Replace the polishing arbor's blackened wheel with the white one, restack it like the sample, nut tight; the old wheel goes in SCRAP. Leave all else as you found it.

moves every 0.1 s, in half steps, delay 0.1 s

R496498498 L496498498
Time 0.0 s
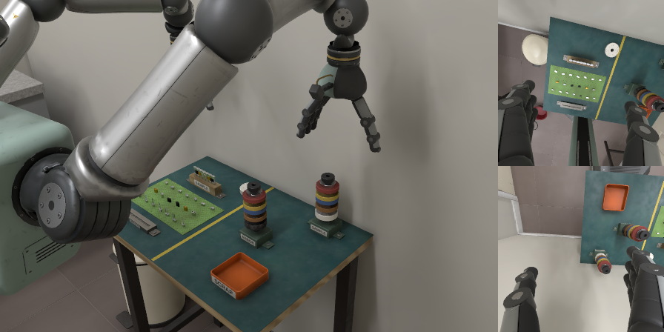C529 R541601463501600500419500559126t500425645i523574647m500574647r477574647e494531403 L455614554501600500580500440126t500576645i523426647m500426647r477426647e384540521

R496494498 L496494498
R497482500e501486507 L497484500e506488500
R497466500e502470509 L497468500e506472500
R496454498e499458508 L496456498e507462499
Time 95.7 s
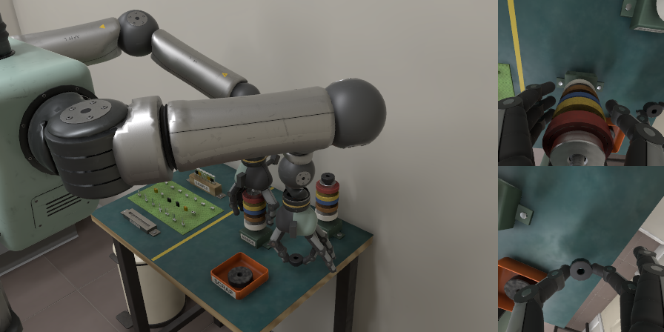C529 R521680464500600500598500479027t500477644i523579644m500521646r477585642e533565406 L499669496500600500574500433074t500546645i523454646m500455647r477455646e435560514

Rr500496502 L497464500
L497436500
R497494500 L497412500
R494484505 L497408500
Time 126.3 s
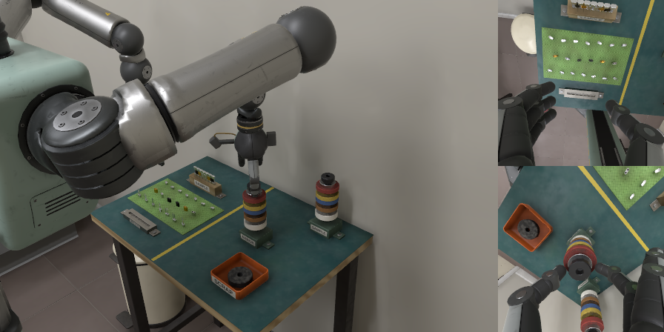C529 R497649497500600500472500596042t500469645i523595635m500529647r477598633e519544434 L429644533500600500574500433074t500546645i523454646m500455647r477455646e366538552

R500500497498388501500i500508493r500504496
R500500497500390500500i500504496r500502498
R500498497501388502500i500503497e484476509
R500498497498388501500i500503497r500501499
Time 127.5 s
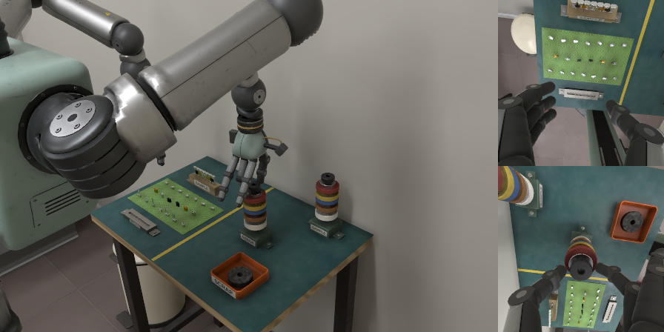C529 R497649497500600500465500406042t500469645i523600631m500529647r477602629e515536436 L429644533500600500574500433074t500546645i523454646m500455647r477455646e366538552

R500498497500388500500e501506502
R500498497500388500500
R500500497498388501500e504510502
R500498500498388501500
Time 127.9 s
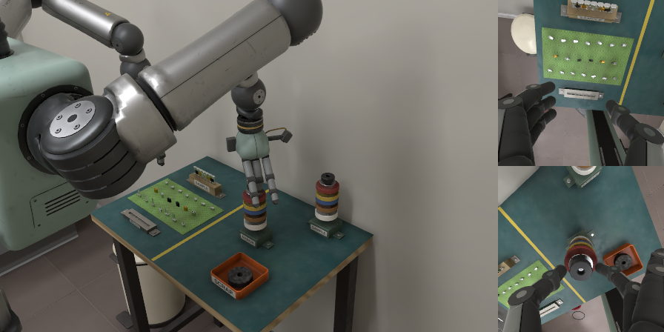C529 R497649497500600500546500411042t500469645i523600631m500529647r477602629e515536436 L429644533501600500574500433074t500546645i523454646m500455647r477455646e366538552

R502498499498396501500e503508500
R499498498500436500500
R499500496500476500500
hold
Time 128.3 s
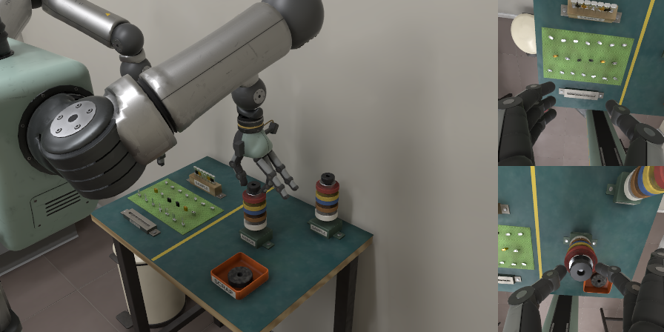C529 R498649497500600500583500444042t500469645i523600631m500529647r477602629e515537436 L429644533500600500574500433074t500546645i523454646m500455647r477455646e366538552

hold
Rt500502500i500503498m500498500
R499498496501502502500t500505500m500495500
Rt500505500
R499498496500502500500t500505500m500495500
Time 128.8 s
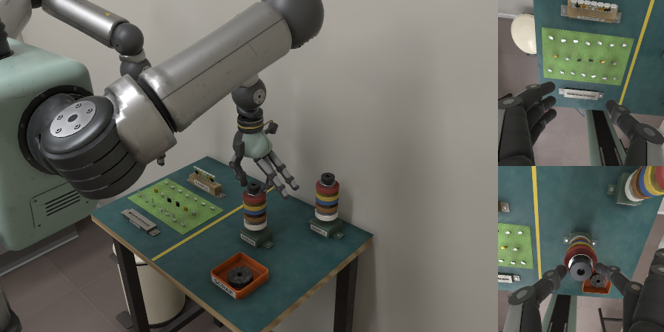C529 R497649497500600500583500444037t500472645i523602630m500526647r477602629e515537435 L429644533500600500574500433074t500546645i523454646m500455647r477455646e365538552

Rt500505500m500495500
R499498498500502500500t500505500m500495500
Rt500505499m500492498r500500501
R500500497502502499500t500515495i500495504m500476490r500497503
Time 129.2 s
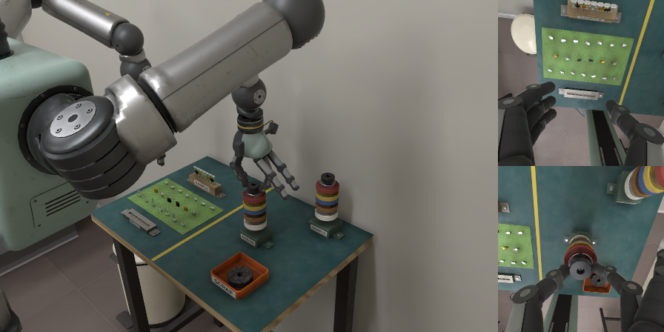C529 R497649497500600500582500443030t500475645i523603629m500523647r477602629e515537436 L429644533500600500574500433074t500546645i523454646m500455647r477455646e366538552

R500500497502504499500t500524489i500494505m500463480r500494505
R500498497500508500500t500523490i500494505m500465482r500494505
R500498497500524500500t500523490i500494505m500466483r500494505
R500498497500548500500t500523491i500494505m500466484r500494505
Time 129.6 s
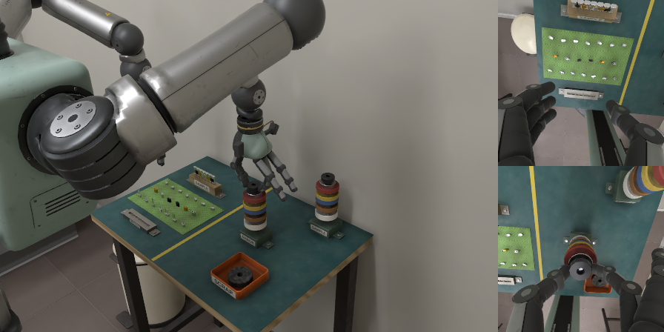C529 R497649497500600500579500439026t500477644i523597634m500521646r477597633e516537435 L429644533500600500574500433074t500546645i523454646m500455647r477455646e366538552

R500498497500578500500i500493505r500493505
R500498497502600499500t500522491i500493504r500493505
R500498497502610499500i500494504m500467484r500493504
R500496497502612499500i500493504r500493504
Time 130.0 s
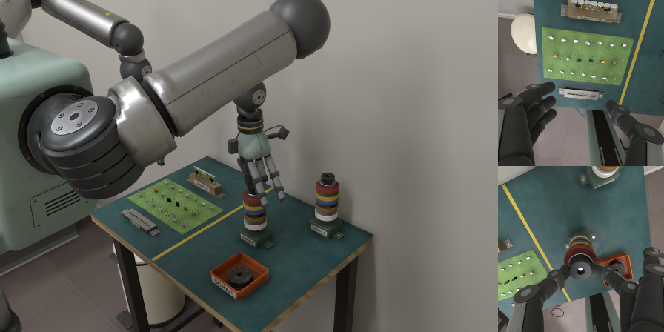C529 R497649497500600500529500404026t500477644i523589639m500521646r477590639e519543434 L429644533501600500574500433074t500546645i523454646m500455647r477455646e365538552

R500498497500610500500i500493504r500494504
R499498498500610500500i500495503r500494503
R500496497502614499500i500496502m500467485e504520502
R499498496502612499500i500497501r500498501e500506503
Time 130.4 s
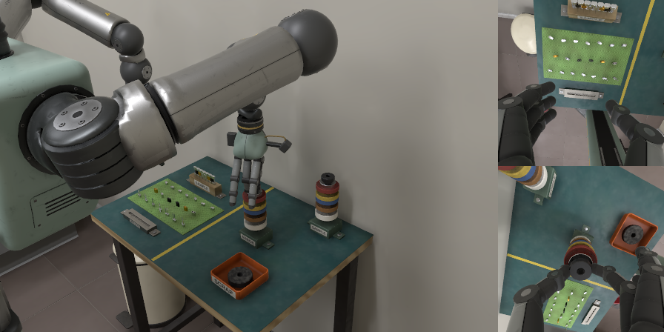C529 R497649497500600500449500414026t500477644i523583643m500521646r477583643e521548433 L429644533500600500574500433074t500546645i523454646m500455647r477455646e365538552

R497498497502612499500i500498501r500497501e497500505
R497496497500612500500i500498501r500497501e498504504
R499498496500612500500i500497501m500468485r500497501e498498501
R499498496502612499500
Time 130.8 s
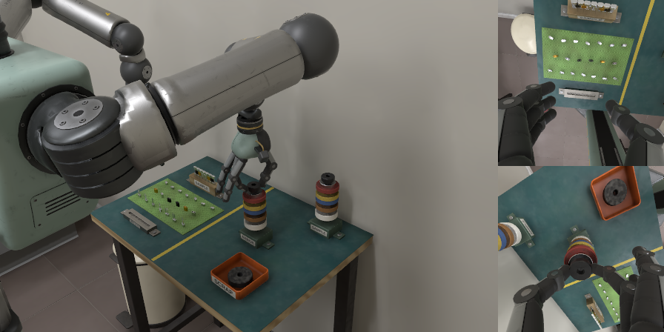C529 R497649497500600500402500480026t500477644i523580644m500521646r477579645e521548433 L429644533500600500574500433074t500546645i523454646m500455647r477455646e365538552

R497498497502612499500e497500505
R497498497500612500500e497500505
R497498497500610500500e498504504
R497498497502612499500e497502505
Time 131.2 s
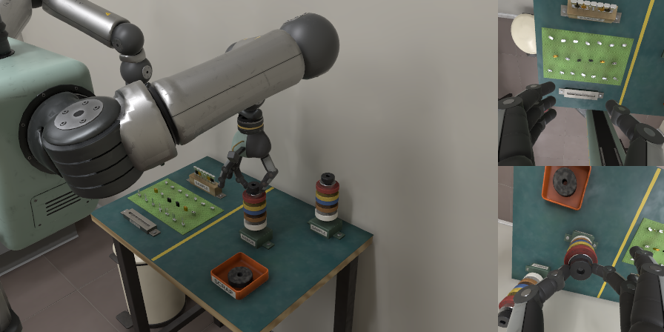C529 R497649497500600500419500559026t500477644i523577645m500521646r477578645e521549433 L429644533500600500574500433074t500546645i523454646m500455647r477455646e365538552

R497496497502612499500
R497498497500612500500e495498507
R499498498500612500500
R497496497500604497500e501508502
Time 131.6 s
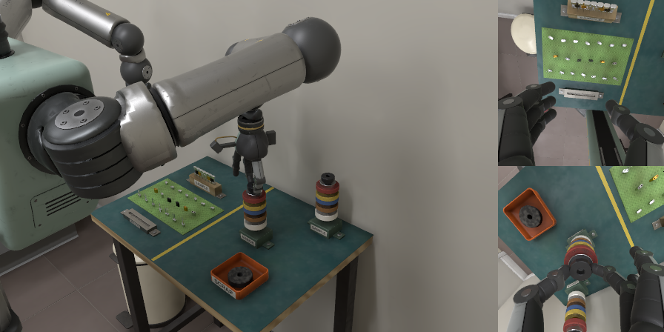C529 R498649497500600500490500599026t500477644i523577645m500521646r477578645e521549433 L429644533500600500574500433074t500546645i523454646m500455647r477455646e366538552

R497498497500566500500
R499498498500526500500
hold
Rt500520492r500499500
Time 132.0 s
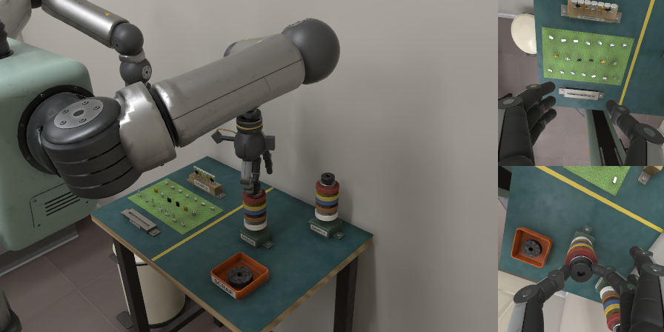C529 R497649497500600500529500596026t500477644i523577645m500521646r477578645e521550433 L428644533501600500574500433074t500546645i523454646m500455647r477455646e365538552

Rt500515495m500475490
Rt500505499m500491498r500500501
Rt500499500m500500501r500501500
Rm500501500
hold
Rt500500499m500500499
